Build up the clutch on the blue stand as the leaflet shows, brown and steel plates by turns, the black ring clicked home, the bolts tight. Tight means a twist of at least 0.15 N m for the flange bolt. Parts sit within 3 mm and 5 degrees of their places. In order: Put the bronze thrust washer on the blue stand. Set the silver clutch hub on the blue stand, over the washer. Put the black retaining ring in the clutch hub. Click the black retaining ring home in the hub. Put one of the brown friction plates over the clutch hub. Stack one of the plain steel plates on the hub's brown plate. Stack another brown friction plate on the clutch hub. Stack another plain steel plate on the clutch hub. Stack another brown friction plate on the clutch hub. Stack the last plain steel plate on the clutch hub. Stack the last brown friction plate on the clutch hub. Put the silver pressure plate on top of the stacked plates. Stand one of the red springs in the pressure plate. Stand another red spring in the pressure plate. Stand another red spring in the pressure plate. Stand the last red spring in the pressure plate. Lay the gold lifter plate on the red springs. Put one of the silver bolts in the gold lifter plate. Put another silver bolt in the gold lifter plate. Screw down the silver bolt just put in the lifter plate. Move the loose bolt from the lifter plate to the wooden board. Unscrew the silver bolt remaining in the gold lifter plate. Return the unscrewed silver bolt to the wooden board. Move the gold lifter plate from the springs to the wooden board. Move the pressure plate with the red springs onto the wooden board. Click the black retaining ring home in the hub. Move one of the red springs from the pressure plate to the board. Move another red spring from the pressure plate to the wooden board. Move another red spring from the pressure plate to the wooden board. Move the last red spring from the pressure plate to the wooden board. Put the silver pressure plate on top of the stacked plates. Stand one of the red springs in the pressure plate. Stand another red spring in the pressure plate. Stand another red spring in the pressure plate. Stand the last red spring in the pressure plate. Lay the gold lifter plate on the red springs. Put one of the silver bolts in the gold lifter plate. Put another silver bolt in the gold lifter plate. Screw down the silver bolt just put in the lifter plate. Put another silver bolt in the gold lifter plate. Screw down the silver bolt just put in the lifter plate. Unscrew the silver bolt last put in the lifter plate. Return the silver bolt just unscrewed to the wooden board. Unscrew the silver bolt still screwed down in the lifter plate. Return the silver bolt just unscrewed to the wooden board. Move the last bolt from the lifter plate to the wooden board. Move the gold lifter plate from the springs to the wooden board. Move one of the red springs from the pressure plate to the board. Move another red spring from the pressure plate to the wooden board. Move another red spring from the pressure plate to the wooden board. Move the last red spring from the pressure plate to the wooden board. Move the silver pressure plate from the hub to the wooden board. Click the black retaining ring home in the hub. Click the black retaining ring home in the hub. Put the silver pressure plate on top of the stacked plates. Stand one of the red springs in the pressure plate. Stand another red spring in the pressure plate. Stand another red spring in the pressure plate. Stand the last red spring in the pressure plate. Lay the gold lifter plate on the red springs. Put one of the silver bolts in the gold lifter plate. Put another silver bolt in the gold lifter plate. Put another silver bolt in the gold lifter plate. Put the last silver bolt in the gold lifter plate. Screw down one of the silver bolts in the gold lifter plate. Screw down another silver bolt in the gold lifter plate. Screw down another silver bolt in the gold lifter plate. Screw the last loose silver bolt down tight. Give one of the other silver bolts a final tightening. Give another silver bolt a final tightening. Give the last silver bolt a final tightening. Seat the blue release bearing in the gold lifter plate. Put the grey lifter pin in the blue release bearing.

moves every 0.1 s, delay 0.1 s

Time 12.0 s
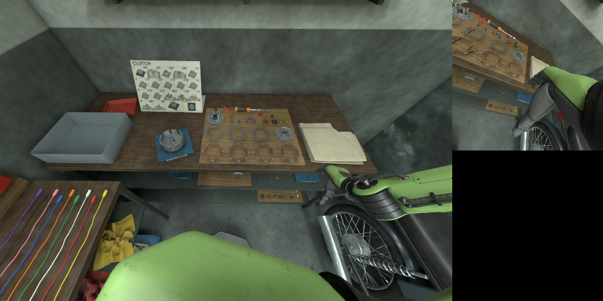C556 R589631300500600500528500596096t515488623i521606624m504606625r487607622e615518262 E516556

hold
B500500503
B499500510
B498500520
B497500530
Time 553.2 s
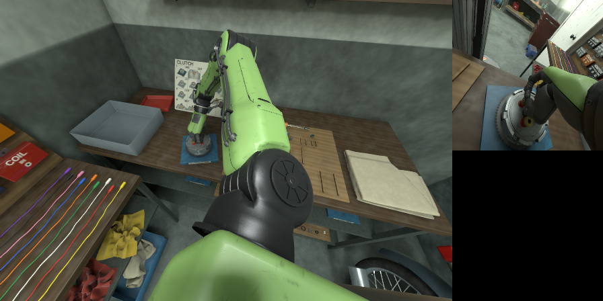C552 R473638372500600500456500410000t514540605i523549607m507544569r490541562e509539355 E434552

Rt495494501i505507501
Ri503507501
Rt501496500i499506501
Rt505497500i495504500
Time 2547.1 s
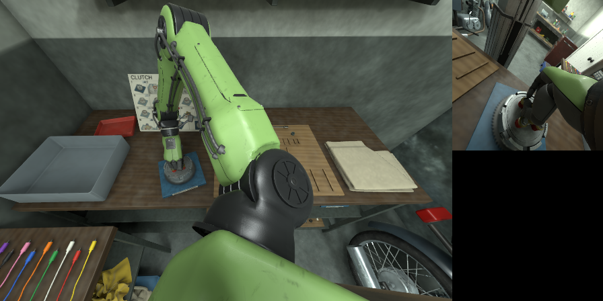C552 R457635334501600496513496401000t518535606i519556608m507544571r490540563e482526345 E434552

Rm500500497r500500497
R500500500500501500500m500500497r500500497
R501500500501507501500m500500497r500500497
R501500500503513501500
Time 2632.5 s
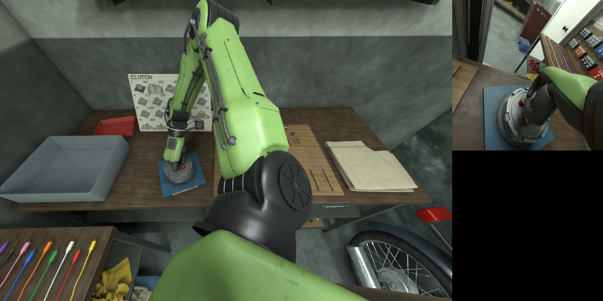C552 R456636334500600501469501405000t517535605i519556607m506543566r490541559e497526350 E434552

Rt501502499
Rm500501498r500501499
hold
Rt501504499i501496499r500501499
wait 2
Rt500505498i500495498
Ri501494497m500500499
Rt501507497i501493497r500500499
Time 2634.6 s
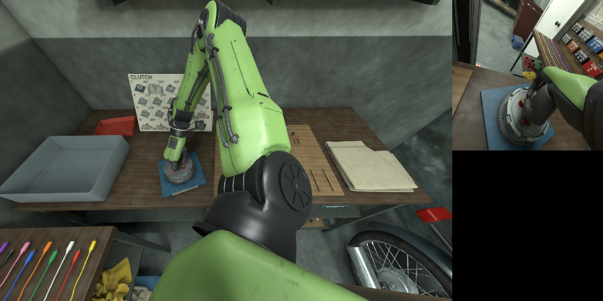C552 R456635335500600499458500409000t518535606i519556608m506545563r490543556e501527351 E434552

R500500500499506500500i500495497
R500500500t501505498
Rt501506497i500493496
Rt501504498i501496497
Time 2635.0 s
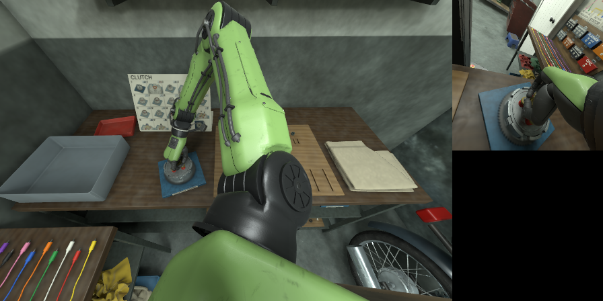C552 R456635335500600498453499412000t517535606i518556608m506545563r490543556e503527352 E434552

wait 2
Rt500502499i500498499
Rt500500501i500499500
Rt500498500i500501500
Rt500497500i500503500
Rt500497500i499504500
Rt500499500i499505500m500499504r500499503
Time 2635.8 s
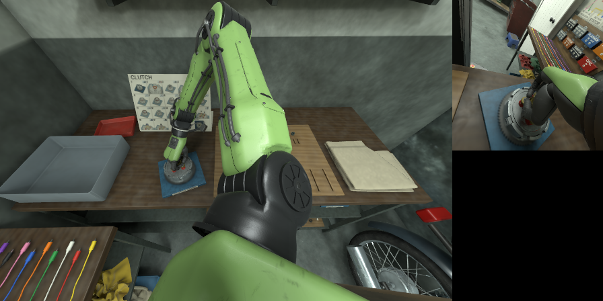C552 R456636335500600498453499412002t517534606i519557608m506545563r490543556e503528352 E434552

Rm500500506r500498506
Ri500501500m500500506r500497507
Rm500500506r500498506
Rt500500501m500500502r500499504
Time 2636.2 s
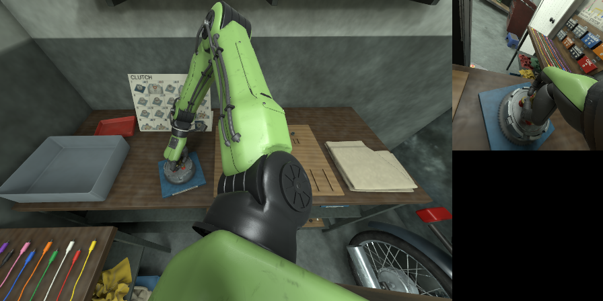C552 R456636335500600498453499412005t517533606i518562608m506544568r490541561e503528352 E434552

Rm500500502r500500503
Rm500500502
Rm500499503
R501499500500496500500m500500502
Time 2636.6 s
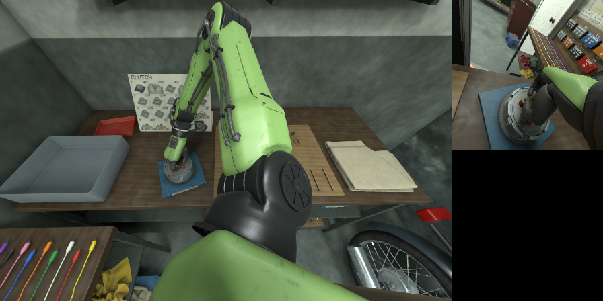C552 R456636335500600498453499412005t517533607i518561608m506544572r490540566e503528352 E434552

R501499500501489500500m500500502
R500500499502484500500
R500500499502483500500
R500500499501486500500
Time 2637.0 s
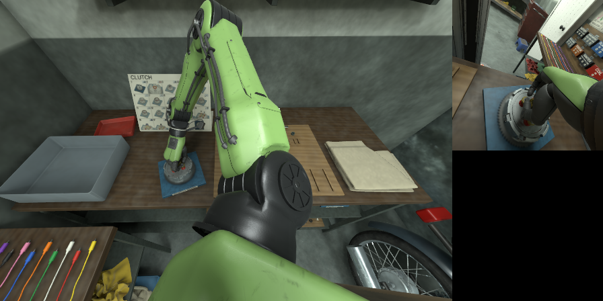C552 R457636334500600500469500405005t517533607i518561608m506543574r490540566e498526350 E434552

hold
hold
hold
R499500500t500505500i500495500
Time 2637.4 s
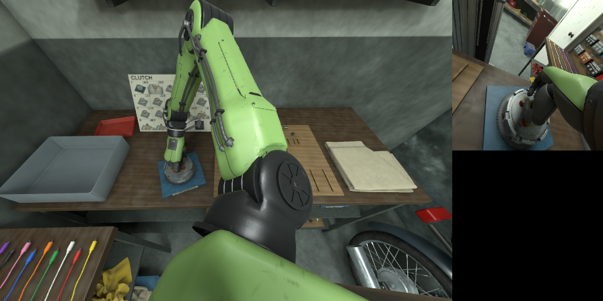C552 R457636334500600501477501403005t517533607i518561608m506543574r490540566e494526349 E434552

hold
Ri501494500
Rt500497499i501494499
Rt500497499i500499499
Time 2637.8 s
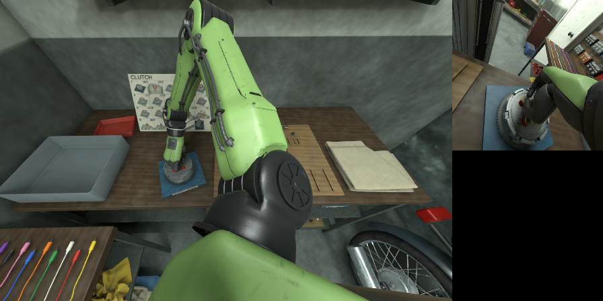C552 R457635334500600500477500403000t517536607i518557609m506543574r490540566e494526349 E434552

Rt501504496i501494496m500500498r500500499
Rt501511494i502490492m500500497r500500497
Rt502515492i503486491m500500497
Rt501510495i502490493m500500497r500500497
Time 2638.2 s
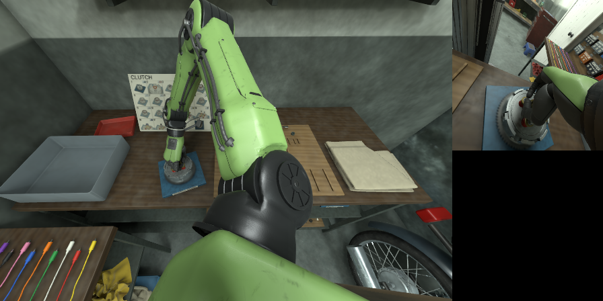C552 R457635334500600500477500403000t518535606i519556608m507543572r490540564e494526349 E434552

Rt500505497i501494496m500500497r500500497
Rm500500497
Rt501505497m500500497r500500497
Rm500500497r500501497
hold
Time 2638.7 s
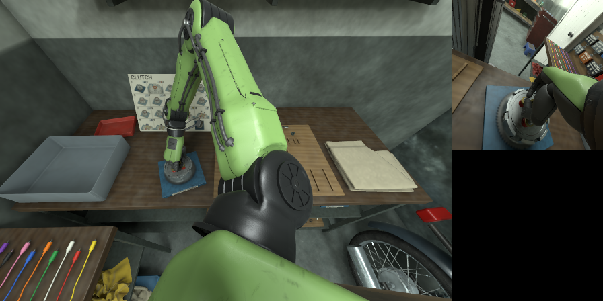C552 R457635334500600500477500403000t518535606i519556608m507544568r490540560e494526349 E434552

Rm500500497r500501498
hold
Rm500501497r500501498
hold
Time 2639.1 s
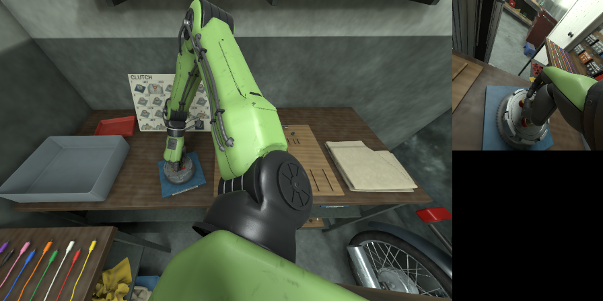C552 R457635334500600500477500403000t518535606i519556608m507544564r490541557e494526349 E434552

hold
Rr500501499
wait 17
Rt501506497i502492495
Rt501508496i502491494
Rt501509496i502490494
Rt501511494i502488492
hold
Rt501511495i502488493
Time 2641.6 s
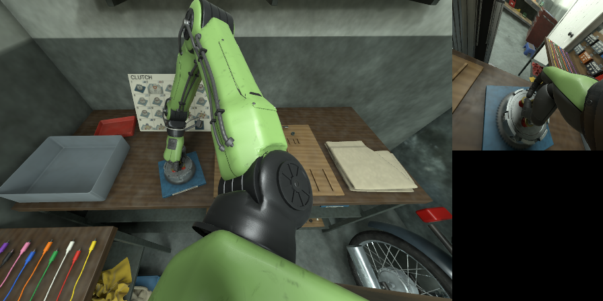C552 R457635334500600500477500403000t518535606i519556608m507545563r490543555e494526349 E434552

Rt501512494i502487492
Rt501515492i502485490
Rt501517491i501484489
Rt502517490i502483488
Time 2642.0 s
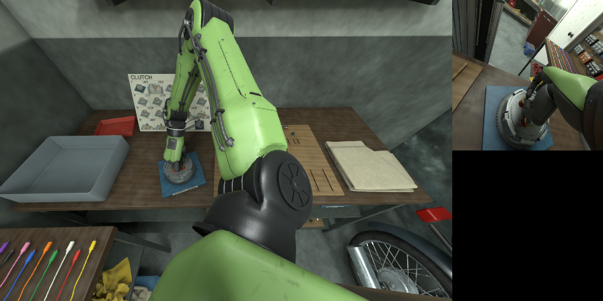C552 R457635334500600500477500403000t517535606i519556608m507545563r490543555e494526349 E434552

Rt504519488i504481486
Rt504521486i505479484
Rt504522486
hold
Ri505479483
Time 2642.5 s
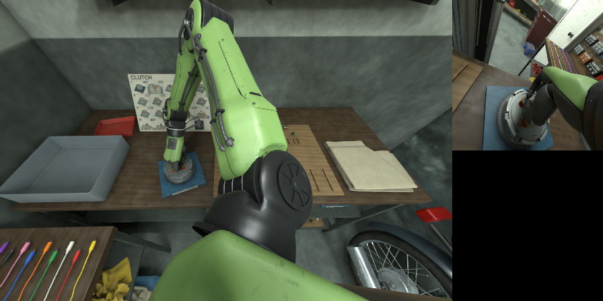C552 R457635334500600500477500403000t517535606i519556609m507545563r490543555e494526349 E434552

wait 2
R500501501501502500500
R499501501501505500500
R499501501500506500500
R499501501499506500500
R499501501500505500500
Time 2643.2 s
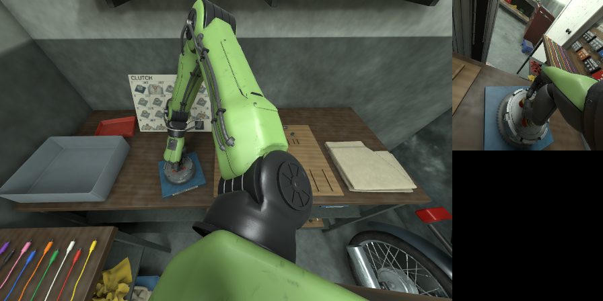C552 R456636335500600501472501404000t516536606i519556609m507545563r490543555e495526350 E434552

R499501501500506500500
R500501501500506500500
R500501502499506500500
R499501502499506500500
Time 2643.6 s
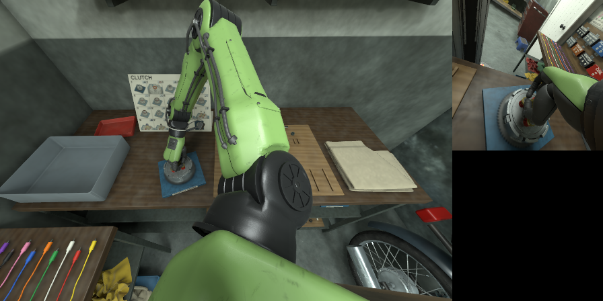C552 R456636334500600501464501407000t516536606i519556609m507545563r490543555e498526350 E434552

R499501501500506500500
R500501501500505500500
R500501502499505500500
R500501502499504500500
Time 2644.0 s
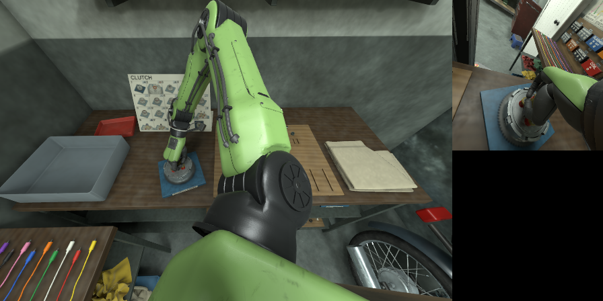C552 R456636334500600500457500410000t516536606i519556609m507545563r490543555e501527351 E434552

hold
hold
R499501501
hold
hold
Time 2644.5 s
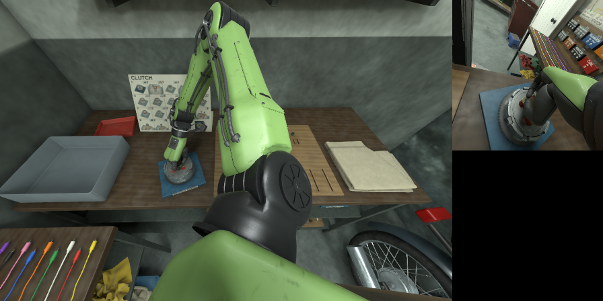C552 R457636335500600499454499411000t516536606i519556609m507545563r490543555e503527352 E434552

R499501501500502500500
R499501501500503500500
R499501502499504500500
R499501502499504500500
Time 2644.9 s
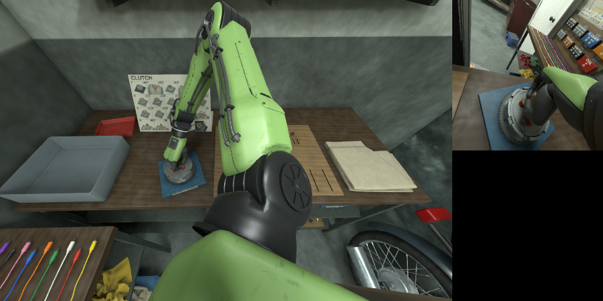C552 R456636334500600499452499413000t516536606i519556609m507545563r490543555e503527352 E434552

R499501502500504500500
R499501502500505500500
R499501502499505500500
R499501502499504500500
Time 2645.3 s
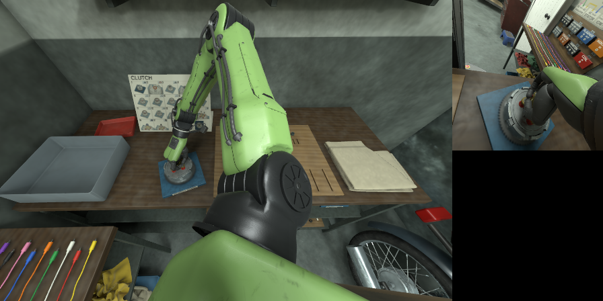C552 R456636335500600498446498416000t516536606i519556609m507545563r490543555e505528352 E434552

R499501502499504500500t506522485
R499501502499504500500
R499501502499504500500
R499501502499505499500
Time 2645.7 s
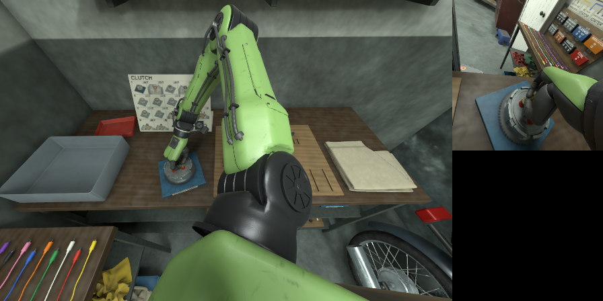C552 R456636335500600497442497419000t517536606i519556609m507545563r490543555e507529353 E434552

R499501502498505499500
R499501502499504500500
hold
R500501502500501500500
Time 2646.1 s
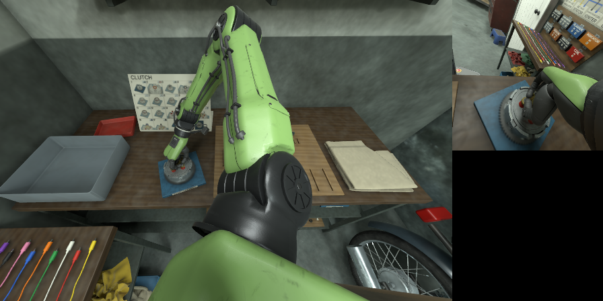C552 R456635335500600495437496422000t517536606i519556609m507545563r490543555e509529353 E434552

hold
hold
hold
R500501502499502500500
R500500502498504499500
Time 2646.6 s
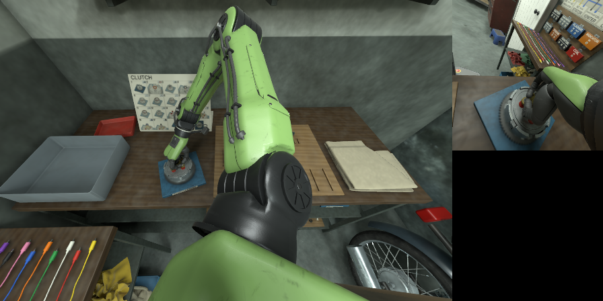C552 R456635335500600494437496422000t517536606i519556609m507545563r490543555e509530353 E434552

R500500502498505499500
R500500501499504500500
R500500501499504500500
R500501501499504500500
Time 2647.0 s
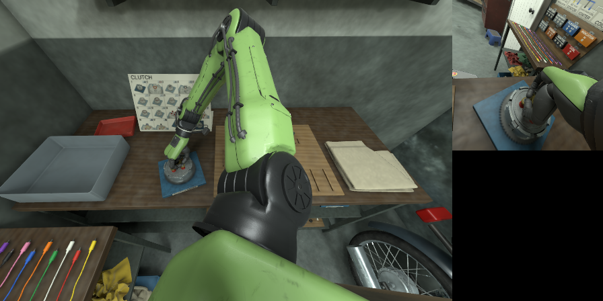C552 R456635335501600492433494426000t517536606i519556609m507545563r490543555e511530353 E434552

R500501501499505499500
R500500502499505499500
R500500502498504500500
R500501501498504500500
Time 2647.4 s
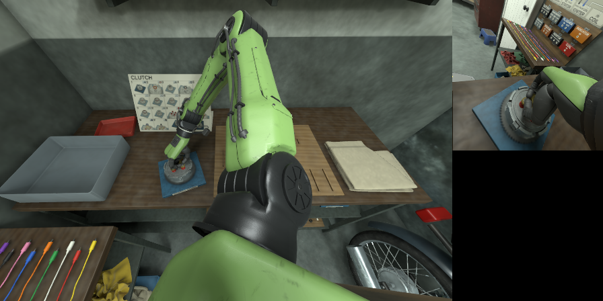C552 R457636335501599490428494431000t517536606i519556609m507545563r490543555e513531354 E434552

R500501501499504499500
R500501501499504499500
hold
hold
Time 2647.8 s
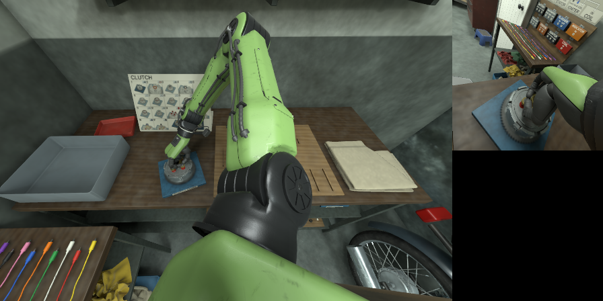C552 R456635335501599488425493434000t517536606i519556609m507545563r490543555e515532354 E434552

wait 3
R500500501499502500500
R500500502499503500500
R500500502499503500500
R500500501499503499500
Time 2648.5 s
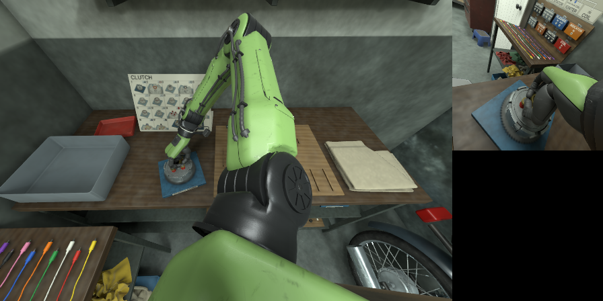C552 R456635335501599487424492436000t517536606i519556609m507545563r490543555e516533354 E434552

R500500501499504499500
R500500501499504500500
R500500501498503500500
R500500501498503499500
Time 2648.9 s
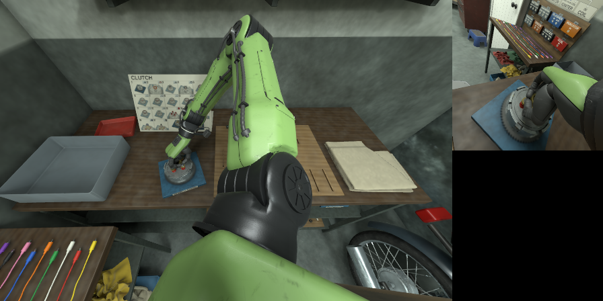C552 R457636335501599485421492440000t517536606i519556609m507545563r490543555e517533354 E434552

Rt507522486
hold
hold
hold
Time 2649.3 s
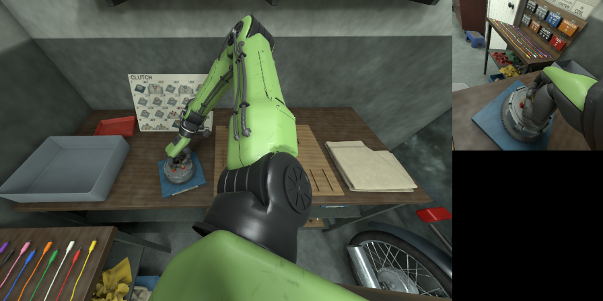C552 R456635335501599484419491442000t517536606i519556609m507545563r490543555e517533354 E434552

hold
hold
Rt503512494i502488493
Rt500500499i500499500
Rt500498500i500501500
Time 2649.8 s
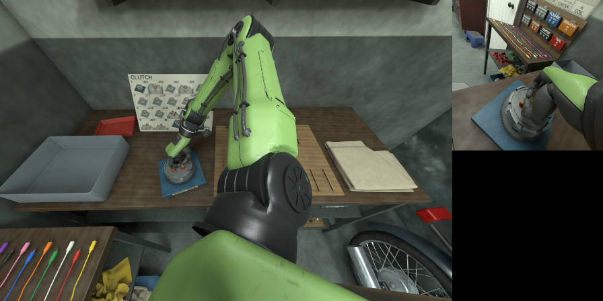C552 R457635335501599484419491442000t519536607i520556609m507545563r490543555e518533354 E434552

Rt499497500i499503500
Rt500495500i499505499
Rt500497500i499506499m500500502r500499502
R500500500t500499500i499503499m500499506r500499505
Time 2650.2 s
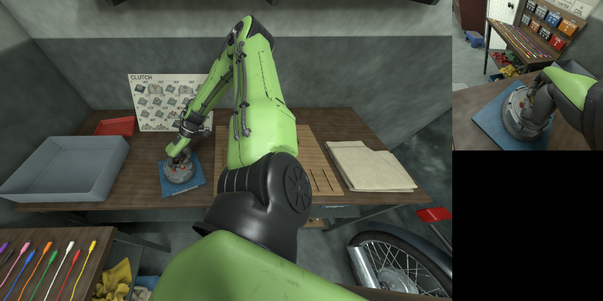C552 R457635335501599484419491442005t518532606i519559608m507545563r490543555e518534354 E434552

Rm500498507r500498508
Rm500499507r500498506
Rt499500500m500500505r500499505
Rm500501504
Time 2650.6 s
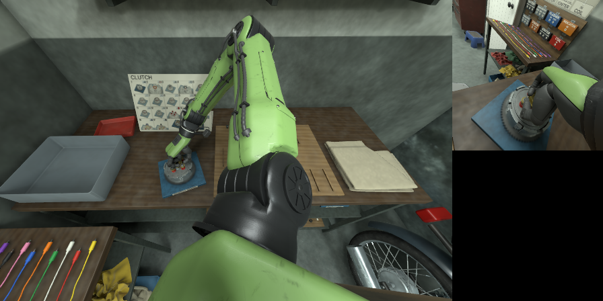C552 R457635335501599484419491442005t518532606i518562608m507543571r490540563e518534354 E434552

Rr500500502
hold
Rr500500501
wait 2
R500500499503494501500
R500500499505487503500
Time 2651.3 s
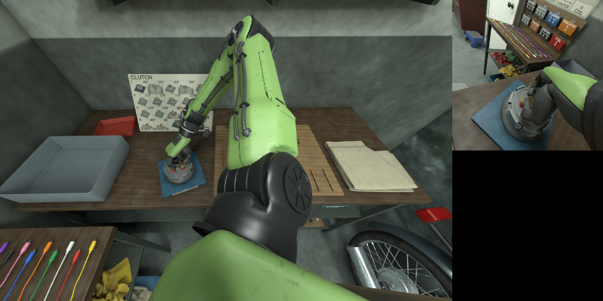C552 R457635335501599484419491442005t517532606i518562608m507544574r490540566e518534354 E434552

R500499499506484503500
R500500499506484502500
R500500499505485501500
R500500499504485501500
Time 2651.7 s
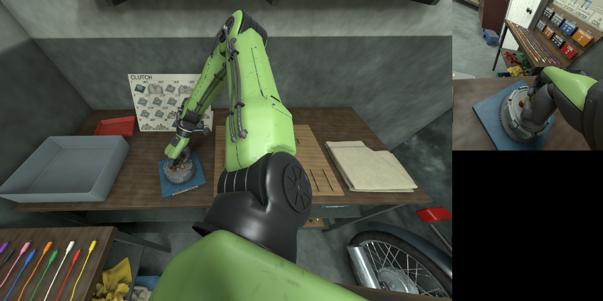C552 R457635335500600492434494425005t517532606i518562608m507544574r490540566e512531353 E434552

R501500499504484501500
R500500499504484501500
R500500499503484500500
R500499499502484500500
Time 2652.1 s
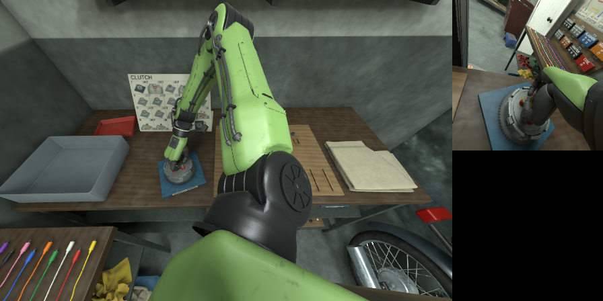C552 R457636335499600498453498412005t517532606i518562608m507544574r490540566e504528352 E434552

R501500499501484500500
R501500499501485500500
R500500500501485500500
R500500500500484500500
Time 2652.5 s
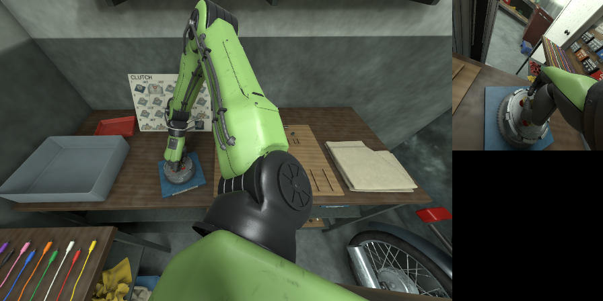C552 R457636334500600500475500403005t517532606i518562608m507544574r490540566e495526349 E434552

R500500500499484500500
R500500499498484500500
R501500499498484500500
R500500500497486499500
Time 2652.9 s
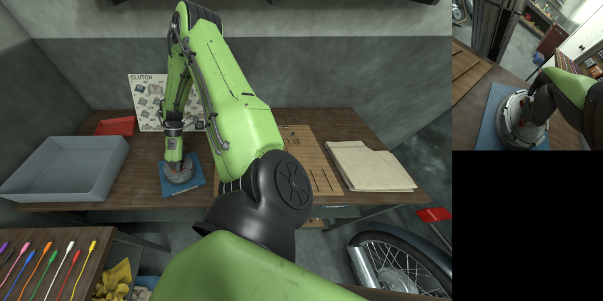C552 R457636334499600498499498400005t517532606i518562608m507544574r490540566e487526347 E434552

R500500500498491499500
hold
hold
hold
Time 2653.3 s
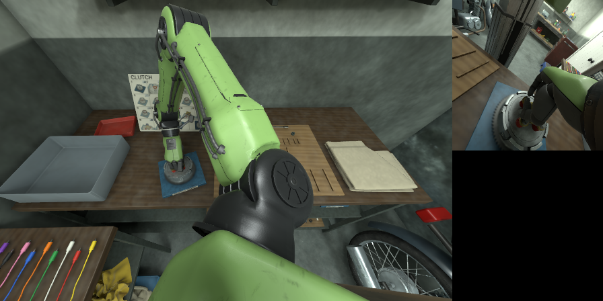C552 R457636334501600496514496401005t517532606i518562608m507544574r490540566e482527345 E434552

hold
R499499500
Rt500504500i500496500
Rt500505500i500495500
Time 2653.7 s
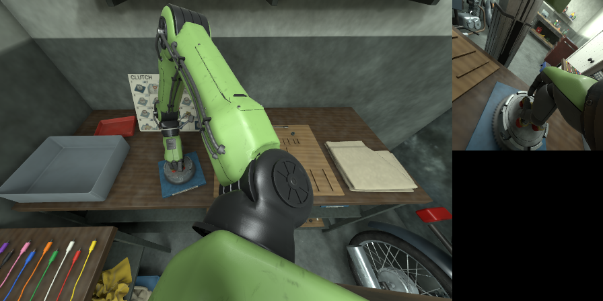C552 R457635334501600496513496401005t517532606i518562608m507544574r490540566e482527345 E434552

R500500499
Ri501495500
Rt500496500i501495500
Rt501501498i501496498
